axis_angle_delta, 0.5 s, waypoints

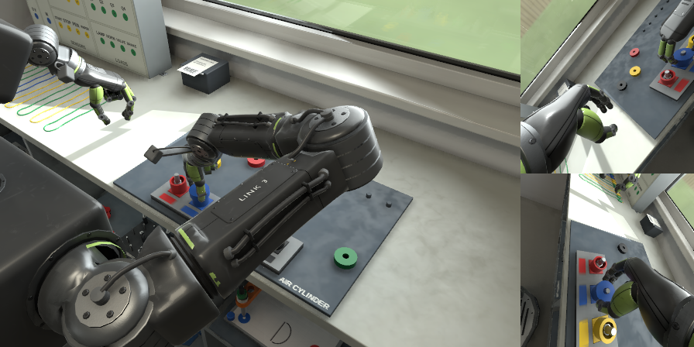R 405 66 65, -5 -3 -100, 52 85 -5, 38, tips 15 20 124, 23 72 125, 6 74 126, -10 43 56, -22 42 51. L 408 321 158, -1 0 -100, -94 34 1, 31, tips 15 -24 124, 24 -70 125, 6 -70 125, -10 -40 66, -21 -39 60. Base. Camera -62 -485 709, 59 48 -65, 61 -79 -2

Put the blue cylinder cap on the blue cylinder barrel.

right position: 0.1 -0.2 -0.3; rotation: -0.01 -0.01 -1.00 51.5; gripper: 2.3; thumb: 0.2 1.6 -0.4; index: 0.0 -1.0 -0.2; middle: 0.0 -0.9 -0.2; ring: 0.0 0.0 0.0; little: 0.0 0.0 0.0
left position: 0.0 -0.1 0.0; rotation: 0.95 -0.20 -0.23 0.1; thumb: 0.0 0.0 0.0; middle: 0.0 0.0 0.0; ring: 0.0 0.0 0.0; little: 0.0 0.0 0.0
base: 0.0 0.0 0.0
